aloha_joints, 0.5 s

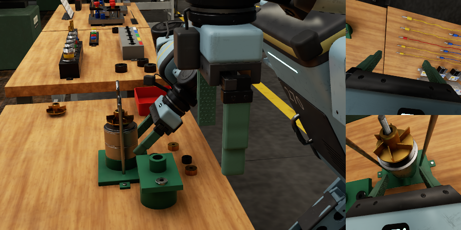R joints 113 33 -100 133 -147 92 101, 483 -99 65, 70 2 -71, 3 -100 -1, 82. L joints 19 119 30 97 121 -102 20, 419 458 327, 0 0 -100, 0 100 0, 110. Torso joints 360. Base. Camera 520 867 516, -12 -92 -37, -99 13 -1
[0.338, 2.075, 0.519, 1.685, 2.107, -1.777, 0.354, 1.00, 1.980, 0.577, -1.737, 2.314, -2.570, 1.607, 1.759, 0.75, 0.360, 0.000, 0.000, 0.000]

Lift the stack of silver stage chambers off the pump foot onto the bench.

[0.338, 2.075, 0.519, 1.685, 2.107, -1.777, 0.354, 1.00, 1.979, 0.581, -1.724, 2.232, -2.564, 1.541, 1.704, 0.75, 0.360, 0.000, 0.000, 0.000]
